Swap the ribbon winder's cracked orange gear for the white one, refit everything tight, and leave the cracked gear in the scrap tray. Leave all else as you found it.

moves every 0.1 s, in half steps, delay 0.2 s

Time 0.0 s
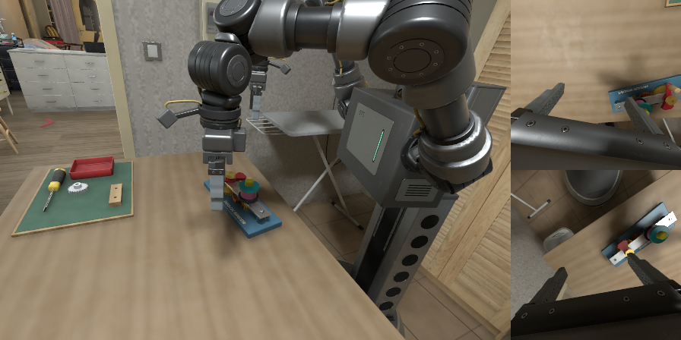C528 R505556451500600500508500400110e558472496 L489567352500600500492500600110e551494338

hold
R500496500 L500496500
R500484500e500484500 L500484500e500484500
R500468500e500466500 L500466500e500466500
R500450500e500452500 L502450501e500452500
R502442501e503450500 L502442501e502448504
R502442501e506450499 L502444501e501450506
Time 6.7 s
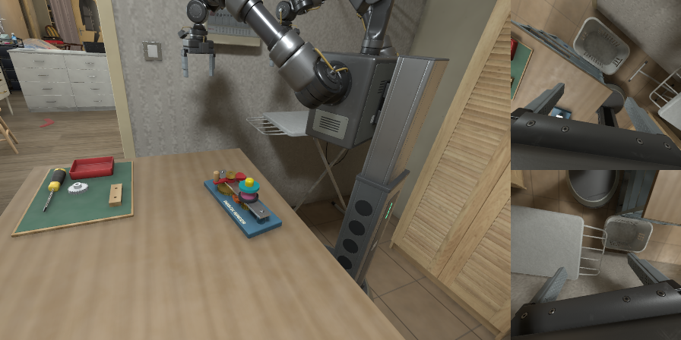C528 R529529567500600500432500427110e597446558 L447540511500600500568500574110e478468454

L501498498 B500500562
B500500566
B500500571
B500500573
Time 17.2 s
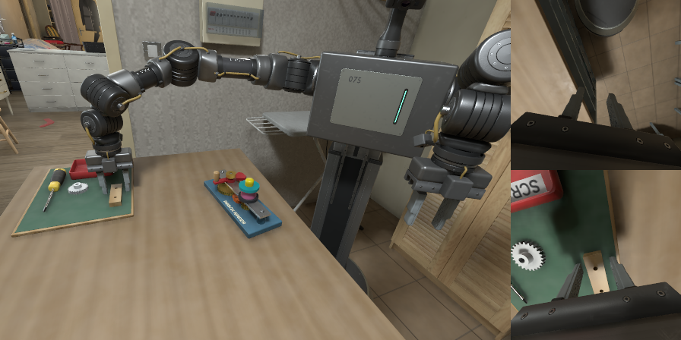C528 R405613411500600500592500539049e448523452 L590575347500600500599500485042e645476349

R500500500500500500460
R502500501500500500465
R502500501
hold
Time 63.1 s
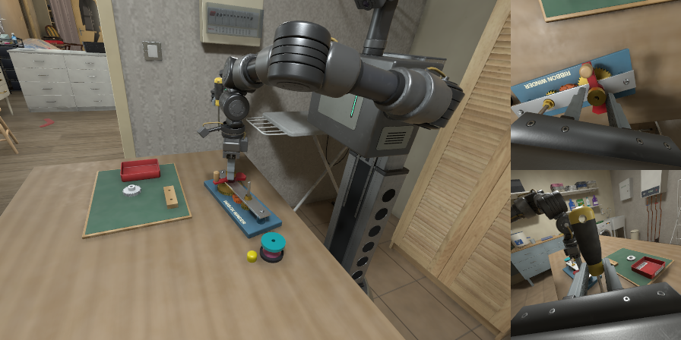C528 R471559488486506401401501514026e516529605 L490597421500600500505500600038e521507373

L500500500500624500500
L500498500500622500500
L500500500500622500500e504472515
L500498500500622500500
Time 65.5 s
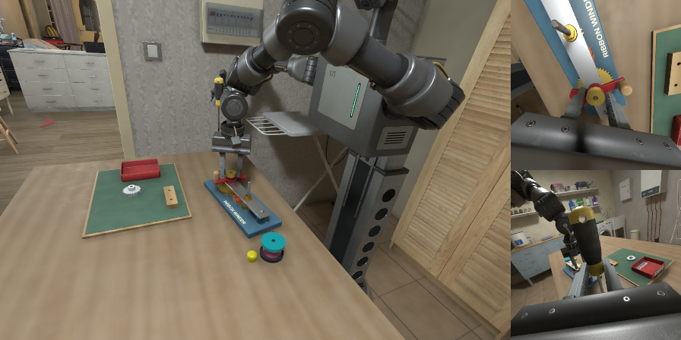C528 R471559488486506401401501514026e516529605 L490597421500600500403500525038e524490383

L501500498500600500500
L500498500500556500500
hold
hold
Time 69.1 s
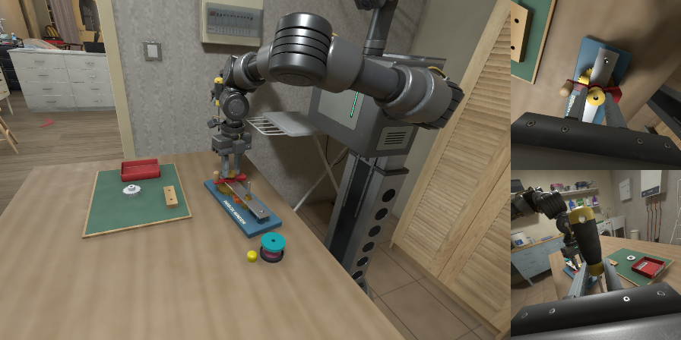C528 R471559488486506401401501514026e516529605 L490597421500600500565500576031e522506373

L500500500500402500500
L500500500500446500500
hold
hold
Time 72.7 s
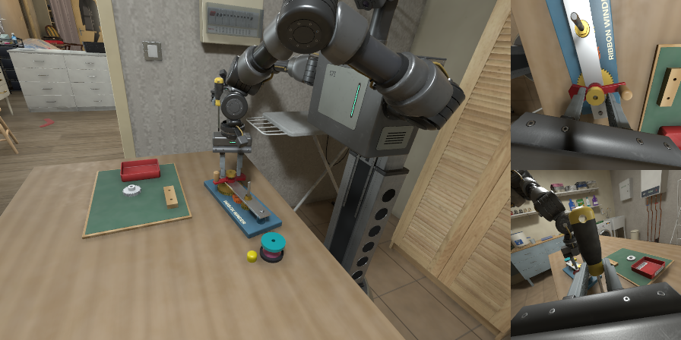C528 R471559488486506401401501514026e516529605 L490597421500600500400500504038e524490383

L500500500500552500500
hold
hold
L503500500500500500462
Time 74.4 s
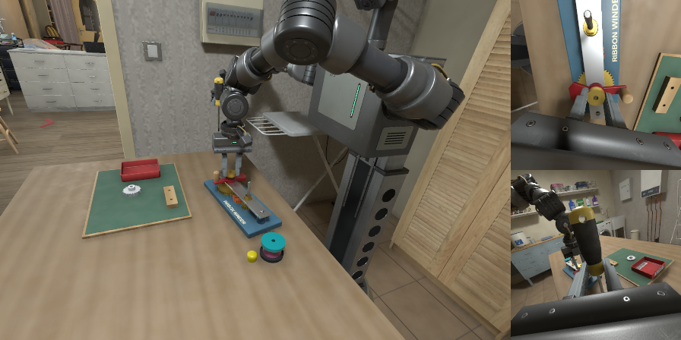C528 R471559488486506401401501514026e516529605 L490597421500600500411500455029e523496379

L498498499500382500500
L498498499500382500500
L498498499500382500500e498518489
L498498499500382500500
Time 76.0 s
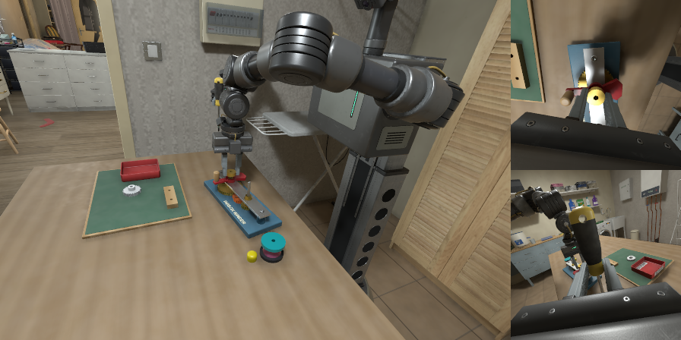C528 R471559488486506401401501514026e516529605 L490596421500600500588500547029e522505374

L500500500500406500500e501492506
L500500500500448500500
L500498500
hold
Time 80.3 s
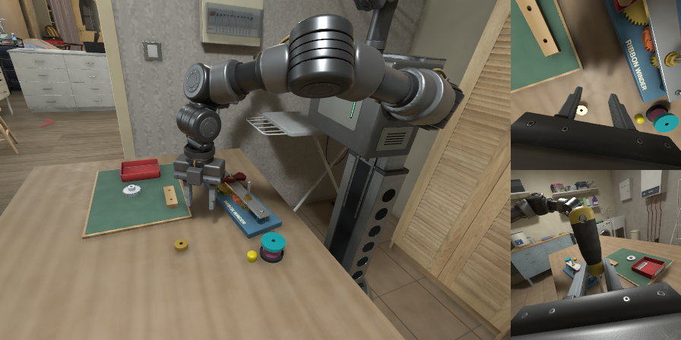C528 R471559488486506401401501514026e516530605 L476596386500600499597500476049e528503361

L544452607501564498500e496448551
L542454606501564498500
L539472594500558500500
L534494580500550500500
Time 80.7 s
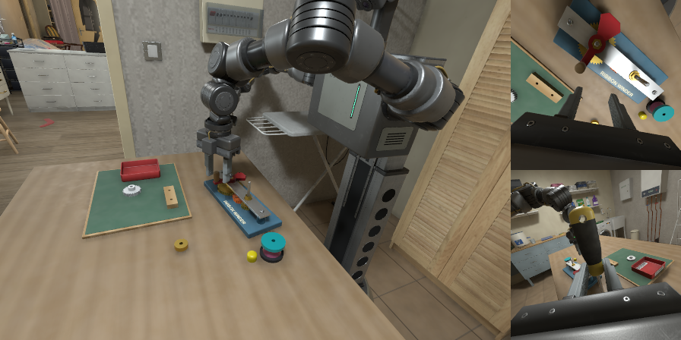C528 R471559488486506401401501514026e516529605 L484587407500600500577500437049e527493370

L520528551501532498500
L510554527501516498500
L504570508
L501568498
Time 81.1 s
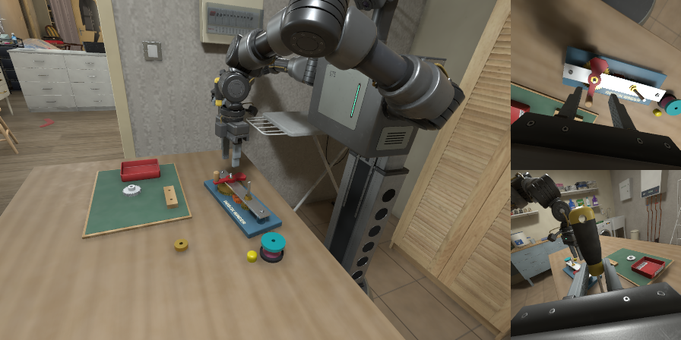C528 R471559488486506401401501514026e516529605 L490587421500600499555500417049e524494377

L501556498
L500538500502500501460
L500520500502500501460
L500506500500500500460
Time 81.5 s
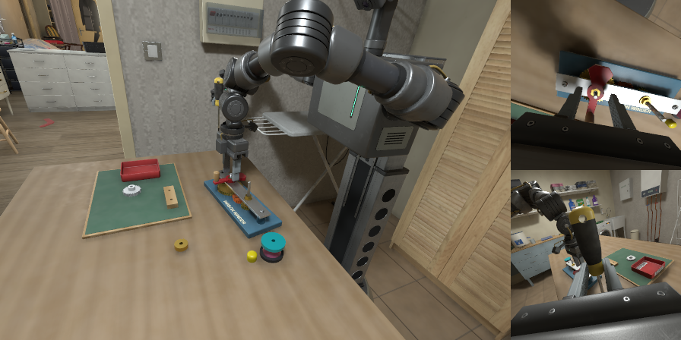C528 R471559488486506401401501514026e516529605 L490600421500600500555500416049e522502377

L500500500500500500460
L500498500500500500471
hold
hold
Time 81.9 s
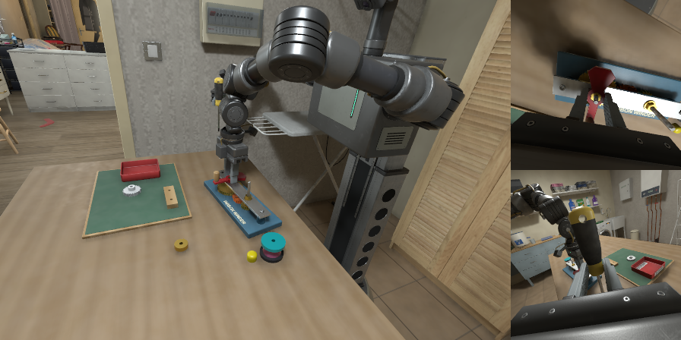C528 R471559488486506401401501514026e516529605 L490601421500600500555500416028e521503377

L501500498
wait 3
L500494500
L500486500
L500470500e508472503
L502456501
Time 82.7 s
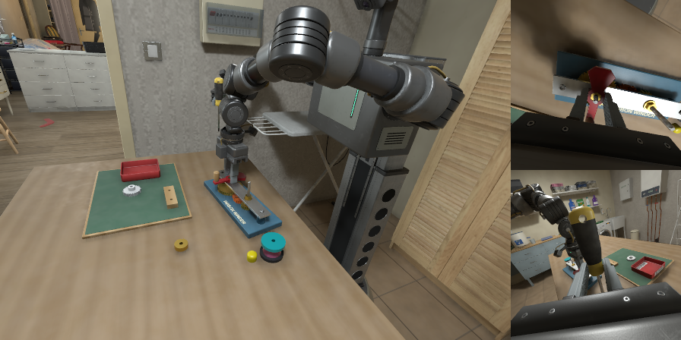C528 R471559488486506401401501514026e516529605 L490601421500600500555500416028e522502376

L505442503500494500500
L509438509500482500500
L520460524500456500500
L531490539500430500500
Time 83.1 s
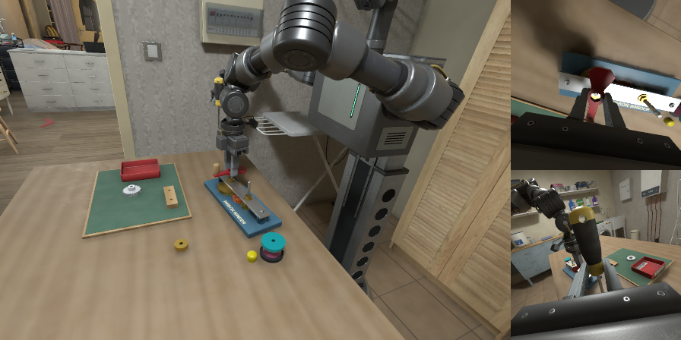C528 R471559488486506401401501514026e516529605 L490592422500600500557500418028e524495376

L540518551500410500500
L542534555498402499500e479538527
L544542556501400498500e478544531
L544544556501398498500e478546534
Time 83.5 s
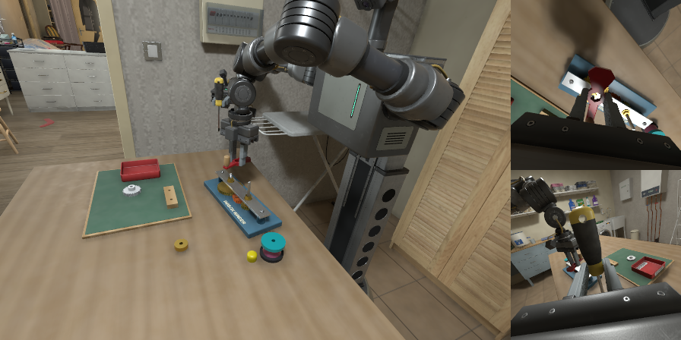C528 R471559488486506401401501514026e516529605 L496590429499600500589501453028e522499379

L545544554500400500500e481542538
L543544553500402500500e485526546
L538550547500416500500e486534544
L529558535500434500500e486546530
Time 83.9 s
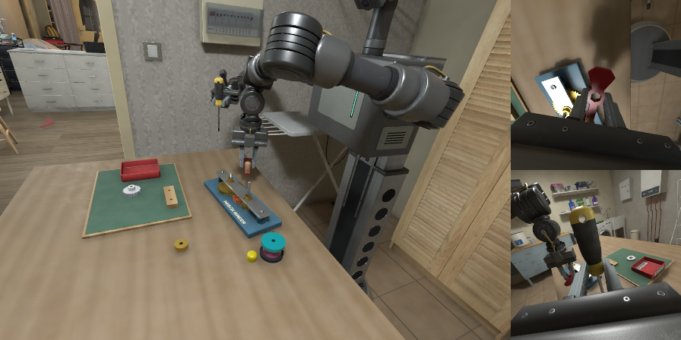C528 R471559488486506401401501514026e516529605 L505599440500600500598500519028e518506387

L516560519500462500500e488552521
L505556506
L503542500
L501528498
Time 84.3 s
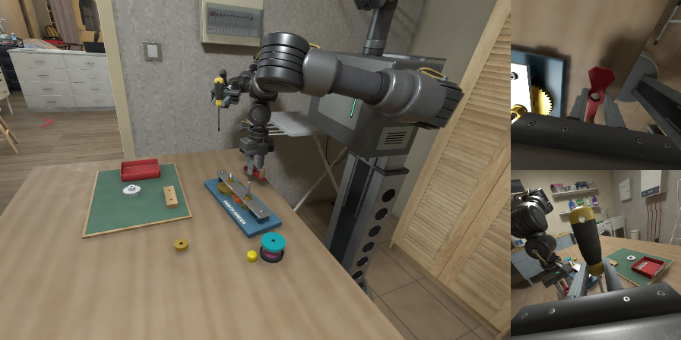C528 R471559488486506401401501514026e516529605 L509610446500600500584500554028e516515392

hold
L500504500
hold
hold
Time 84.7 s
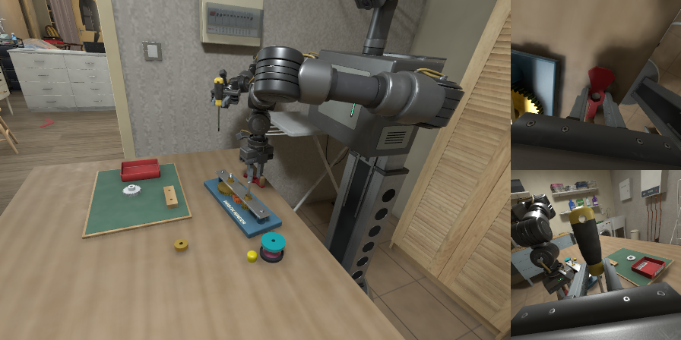C528 R471559488486506401401501514026e515529605 L509615446500600500584500554028e515518393

L500500500500498500522
hold
hold
hold
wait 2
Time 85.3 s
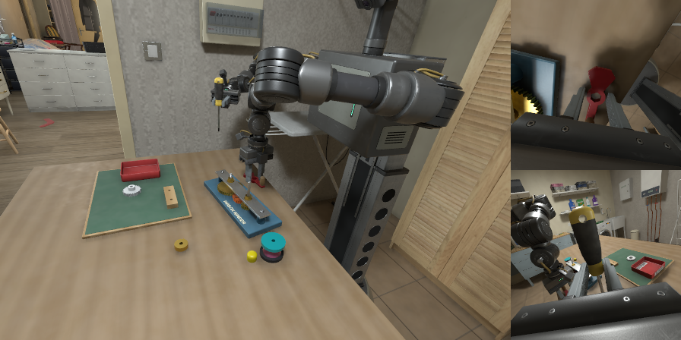C528 R471559488486506401401501514026e515529605 L509615446500600500583500555050e515518393

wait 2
L501480498
L501456498
L500420500
L498394499500504500500
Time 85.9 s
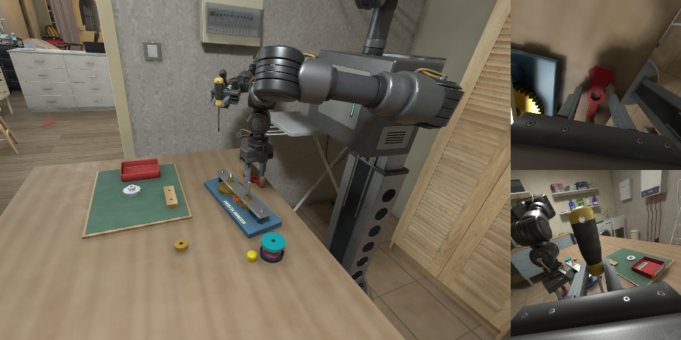C528 R471559488486506401401501514026e515529605 L509612446500600500583500555050e516516392

L495376494500516500500e525400486
L489372487500532500500e534390483
L479376478500556500500e546378486
L471380472500578500505e552384486
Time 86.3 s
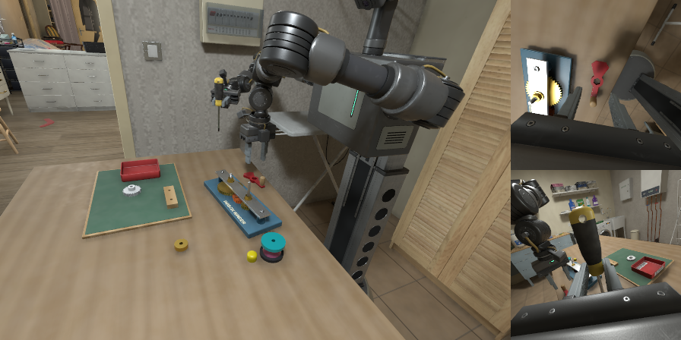C528 R471559488486506401401501514026e516529605 L508589445499600500588501547050e520498389

L464398464498592499500e549406486
R501500496 L461410462498600499507e544426487
R505500476 L461422462500602500500e540438492
R508502451 L459422461500604500500e541440497
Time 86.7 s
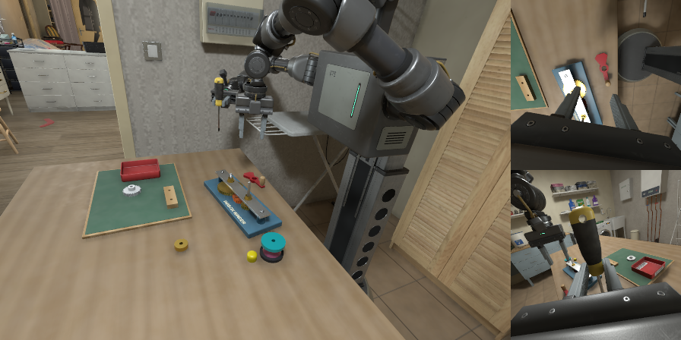C528 R471559488486506401401501514026e515529605 L502568439500600500600500491058e529479386

R515504417 L459426461500604500500e541444505
R519502393 L459424461500606500500
R523502379 L460426459500604500500
R523504374 L460424459500604500503
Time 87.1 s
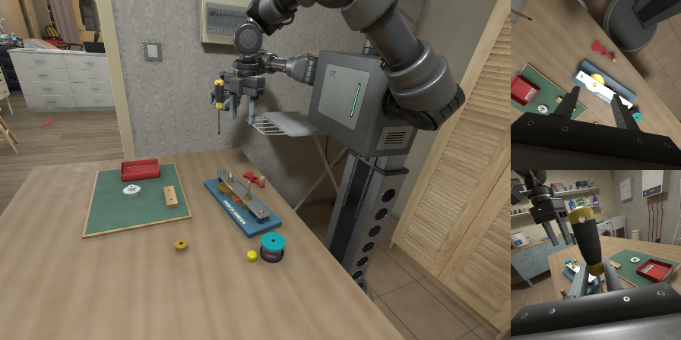C528 R474559474486506401401501514026e505529597 L494553432500600500570500429058e537468387

R523504374e412514396 L462426463500602500500
R524504377e419516383 L464432467500596500500
R524504377e427514379 L473446473499576502500
R523504379e437518374 L481462479499552502500
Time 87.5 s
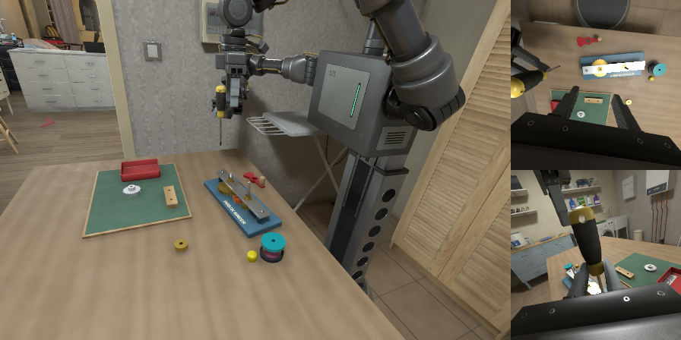C528 R478560449486506401401501514026e487532576 L487539424501600500510500400061e544459392

R520504382e449520378 L491478489500528500500
R518504395e461516389 L496494495
R514502422
R509502450500502500500
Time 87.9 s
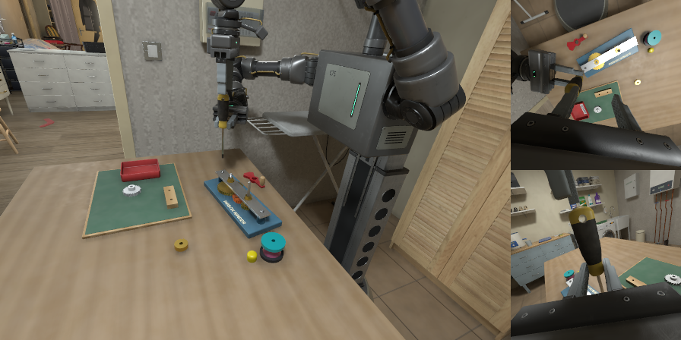C528 R482561426486506401401501514026e477536553 L484534421500600500485500401061e546456396

R505498476
R503500490
hold
hold
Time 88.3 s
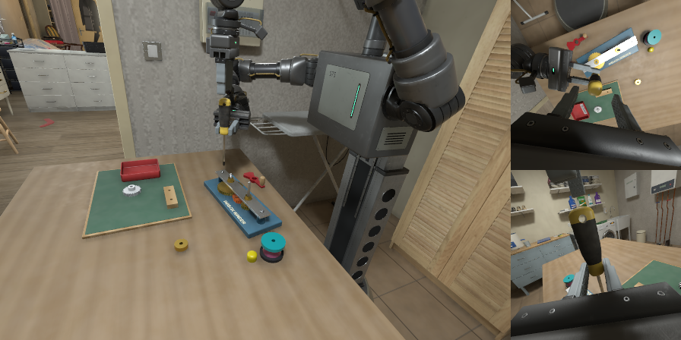C528 R484561420485506401401501515026e475537545 L484534422500600500485500401061e547457396

hold
hold
hold
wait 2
R502498501
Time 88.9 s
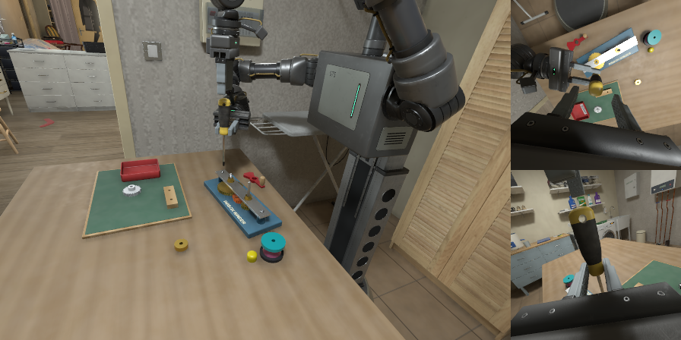C528 R484561419485506401401501515026e475537545 L484534422500600500486500401061e547457396

hold
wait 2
R500500500 L500518500
L500538500
L501558498
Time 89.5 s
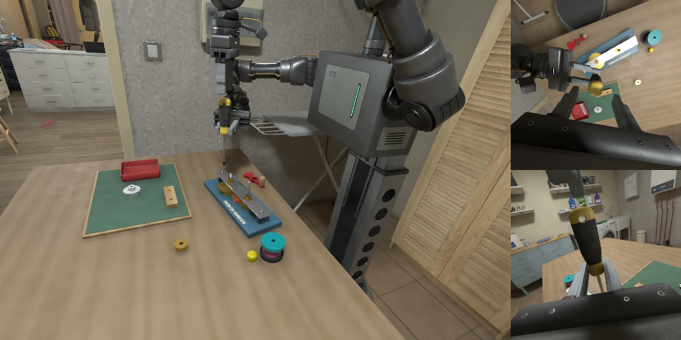C528 R484561420485506401401501515026e475537545 L484535422500600500486500401061e546457396

L501566498
R500500500 L500570500
L502568501
L502556501
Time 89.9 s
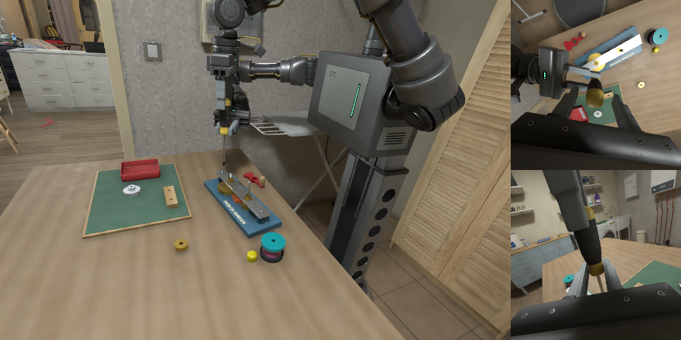C528 R484561420485506401401501515026e475537546 L484547421501600500486500401061e541462391

L500542500e487514491
L500522500
hold
hold
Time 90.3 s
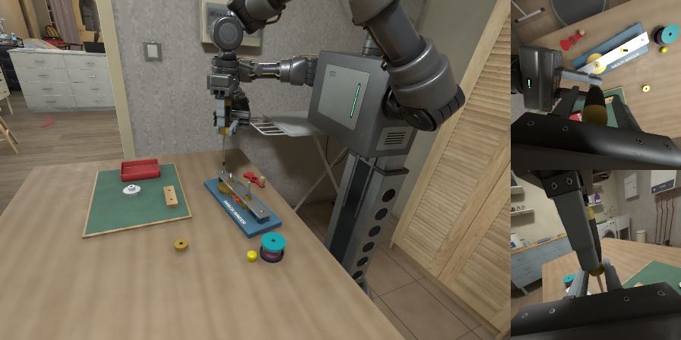C528 R484561420485506401401501515026e475537546 L484556421500600500485500401061e538466390

L500500500500500500460
L501500498500500500460
L501500498500500500460
L500500500499500502460
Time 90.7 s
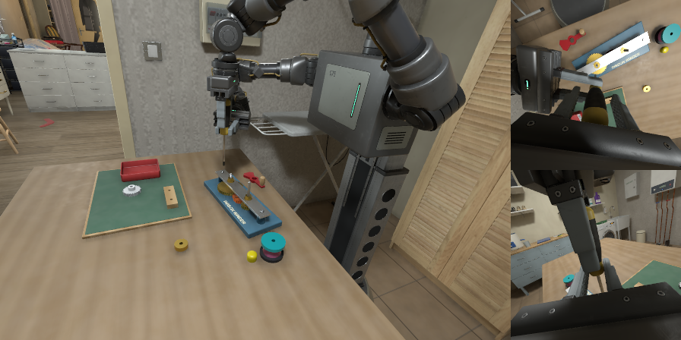C528 R484561420485506401401501515026e475537546 L484556422500600500485500401042e538466390

L500500500499500502471
hold
hold
hold
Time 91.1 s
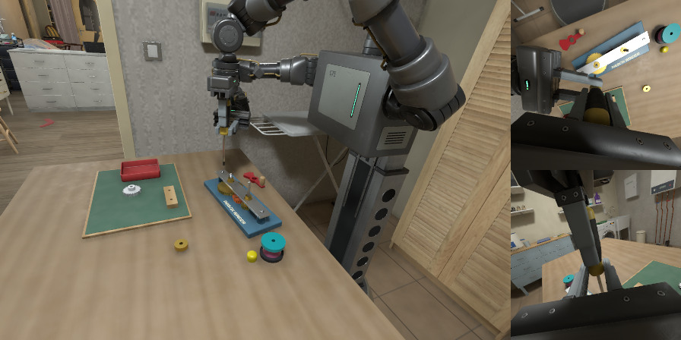C528 R484561420485506401401501515026e475537546 L484556422500600500485500401029e538466390

R500500500500500500520
hold
R502498501
hold
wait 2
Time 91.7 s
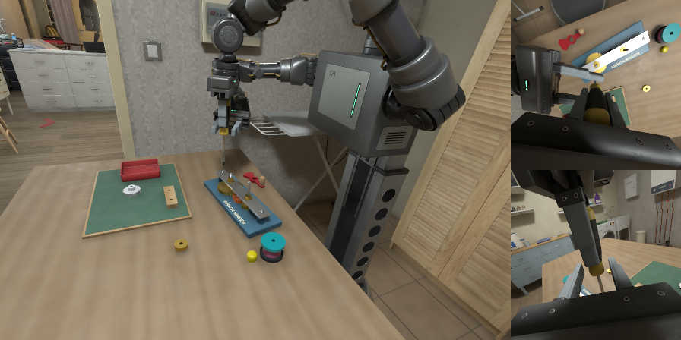C528 R484561420485506401401501515046e475537546 L484556421500600499486499401029e538466390

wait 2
R504500522
R508498547
R510496579
R511494599e534492598 L500498503500504500500
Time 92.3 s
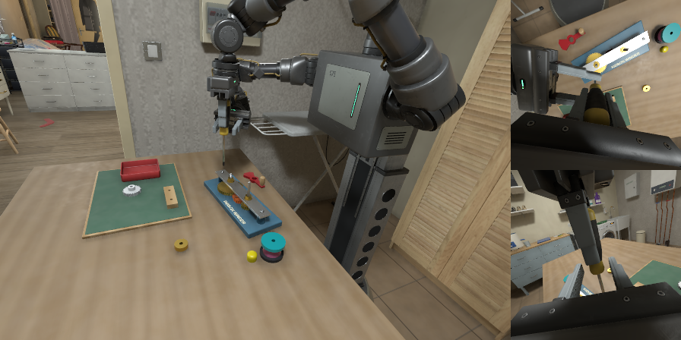C528 R484561424485506401401501515046e476537550 L484557421500600500485500401029e538466390

R500496610e544484610 L501500506500524500500
R485498614e558482622 L499504509500548500500
R472502618497498500500e568482622 L498508513500578500500
R469502620 L497508518500596500500e499500519
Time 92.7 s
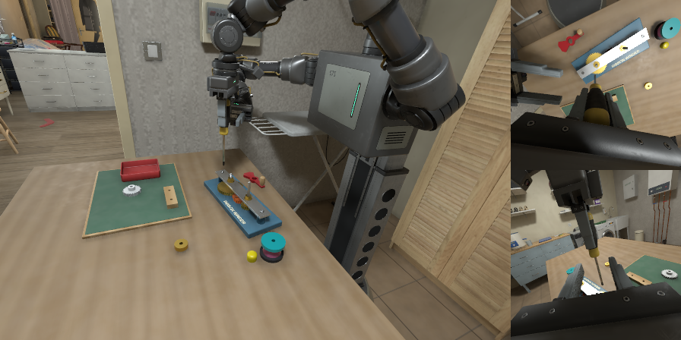C528 R484561444485506401401501515046e484535571 L484557422500600500471500404029e538466391

R466504620 L498508520500608500500e496504517
R466502620499500502500 L496510519500610500500e492508511
R470502611 L497510518500610500500e491506513
R472502598 L497510518500610500500e492506514
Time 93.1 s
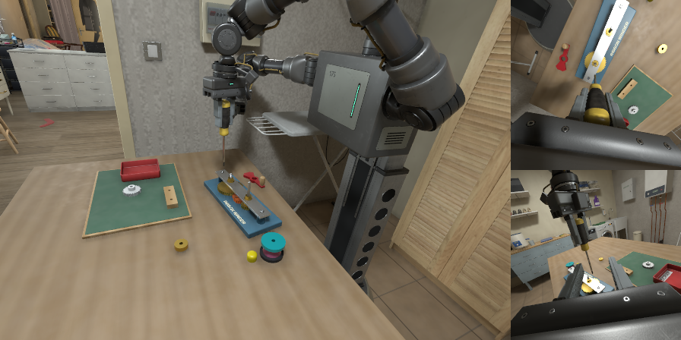C528 R478561468485505401401500515046e500531592 L483559426500600499417500444029e538466394

R479502574 L496510519501610498500e494508513
R486502551 L496510519501612498500e492512511
R491502526 L496512519500610500500e490512510
L497510518500610500500e492510511
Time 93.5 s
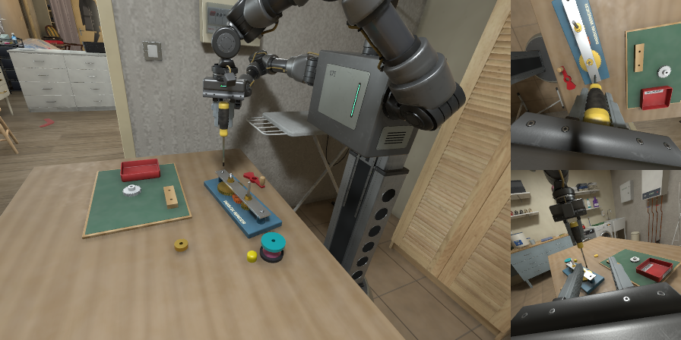C528 R473562484485504401401500515046e512530602 L482561430500600500403500524029e536468397

L497510518500608500500
L498510516500598500500
L498514513500574500500
L499516509500546500500
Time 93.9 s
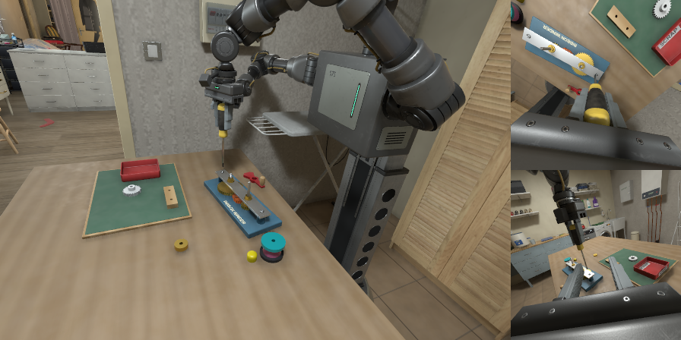C528 R473562485485505401401500515046e513530603 L482563433500600500436500577029e535469401

L499514504500522500500
hold
hold
L501498498
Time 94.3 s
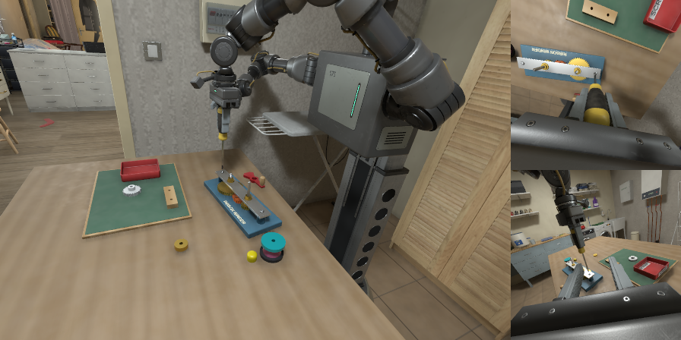C528 R473562485485504401401500515046e513530603 L481566434500600499453500588029e534469403

hold
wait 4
L500506500
L499514502
L499520502
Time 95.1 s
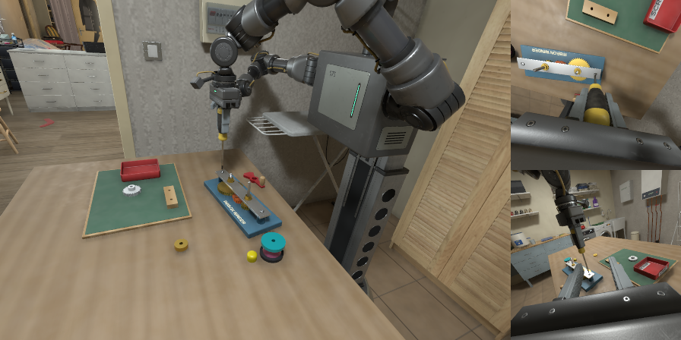C528 R473562485485504401401500515046e513530603 L482566434500600499453500588029e534469403

L498518499502492501500
L500510497502456501500
L500506497500414500500
L498506496500386500500
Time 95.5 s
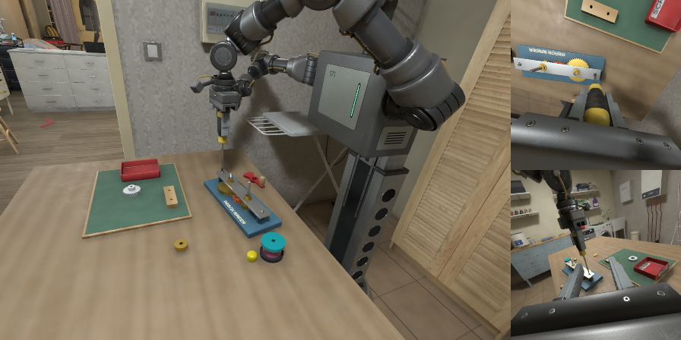C528 R473562485485504401401500515046e513530603 L481569434500600500450500587029e533471402

L498506496500380500500
L500506497500380500500
L501506496500380500500
L501506496502380501500
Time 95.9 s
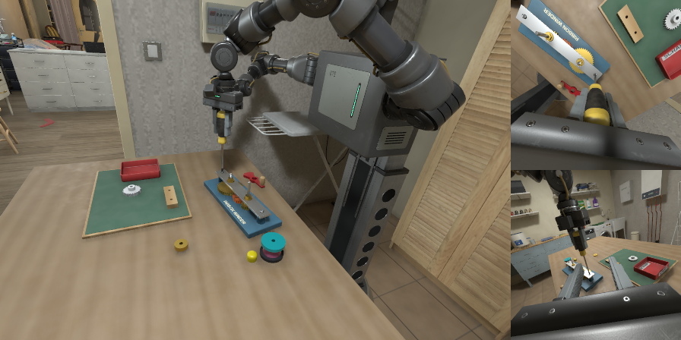C528 R473562485485504401401500515046e513530603 L481569434500600500405500531029e530476398

L501506496502380501500
L502506497500378500500
L501506498500378500500
L501506498500378500500
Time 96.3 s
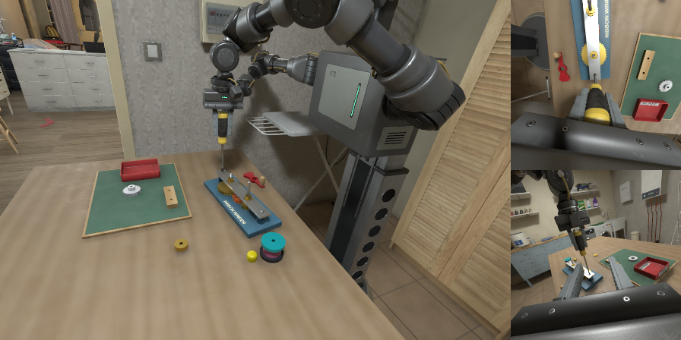C528 R473562485485504401401500515046e513530603 L481569433500600500411500453029e527480393

L503506500500378500500e490522486
L503506500502380501500e495510489
L503506500502380501500e499506492
L502506501500380500500e498504499
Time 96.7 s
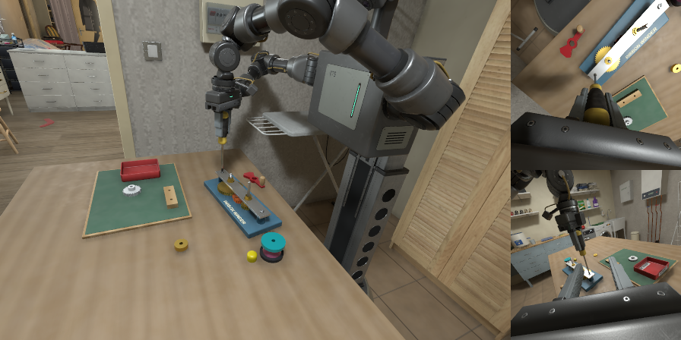C528 R473562485485504401401500515046e513530603 L482569433500600500473500404029e526484391

L502506501501378498500e500500500
L502506501501378498500
L502506501500380500500e500502500
L500506503500380500500
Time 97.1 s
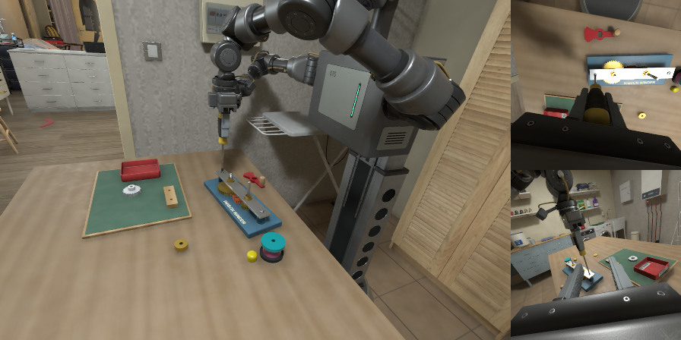C528 R473562485485504401401500515046e513530603 L482568433500600500550500414029e526484391

L500506503500378500500e499500504
L500506503500380500500e498502503
L499506502501378498500e500498503
L498506503501380498500e499500504
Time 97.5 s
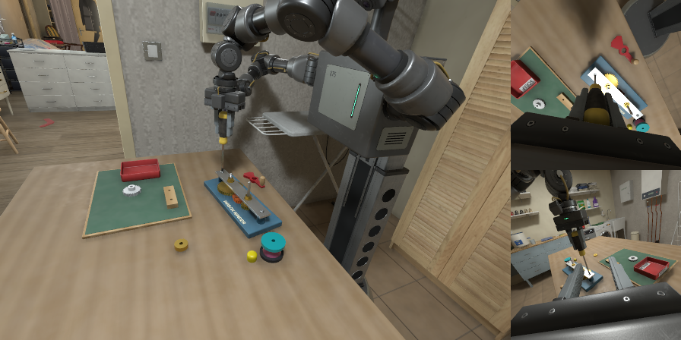C528 R473561485485504401401500515046e513530603 L483568434500600500597500476029e526484391

L498506503501378498500e498504503
L498506503500380500500e496506502
L499506502500380500500e496508499
L497506500500380500500e499502502
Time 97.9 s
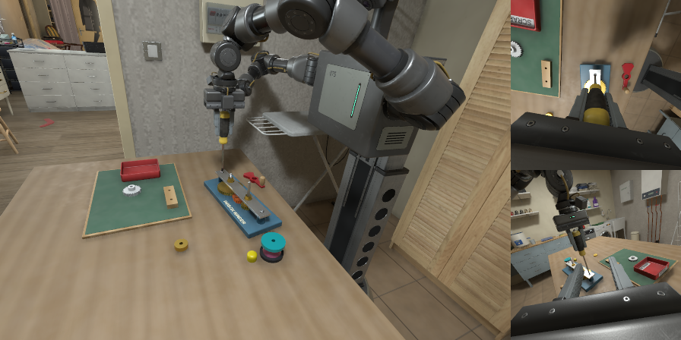C528 R473562485485504401401500515046e513531603 L482568434500600500584500554029e526484392

L497506500500386500500
L497506500500424500500
hold
L500506500503492500500
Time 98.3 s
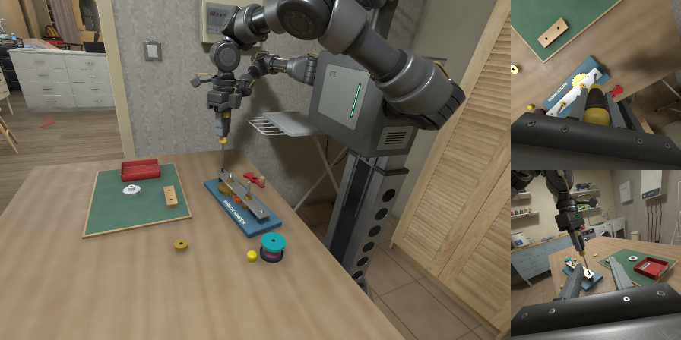C528 R473562485485504401401500515046e513531603 L482568435500600499524501597029e525485392

hold
L500506500
L500500500
L500492500e504490501
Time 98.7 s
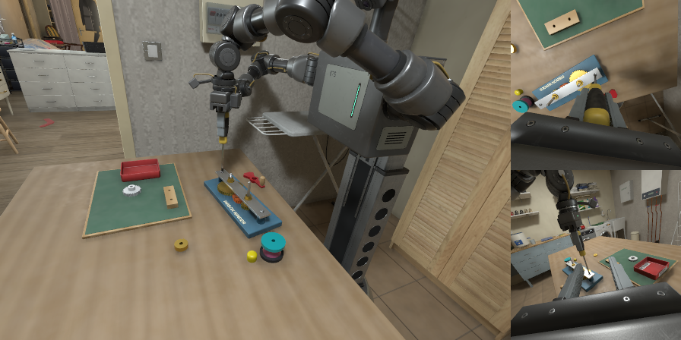C528 R473562485485504401401500515046e513530603 L482568435500600500517500599029e525486392

L500488500500524500500e509482504
L502490501500566500500e511476508
R503498500 L504496501500600500500e513474509
L504498501500616500500
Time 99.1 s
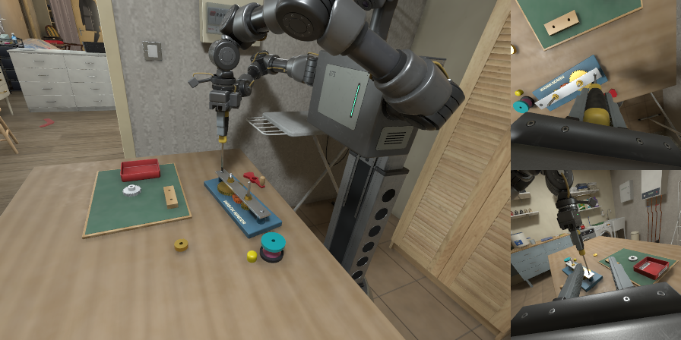C528 R473562485485504401401500515046e513531603 L482567435500600500534500594029e526483393

L504500498500618500500
L502498497500618500500
L502500497500616500500e516472512
L502498497502618501500
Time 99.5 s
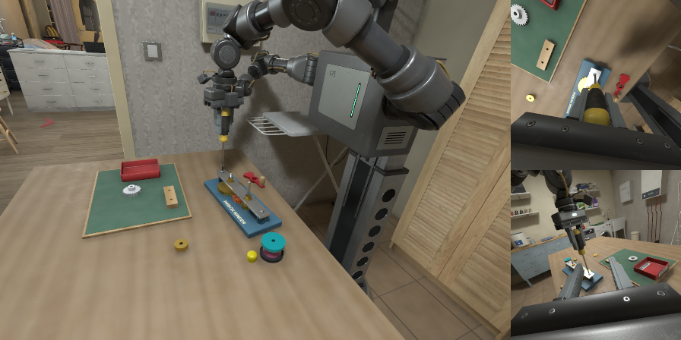C528 R473562485485504401401500515046e513530603 L482567434500600500586500551029e529478394

L502498497502618501500
L501498496500618500500
L500500497499618502500
L500500497500618500500e509488511
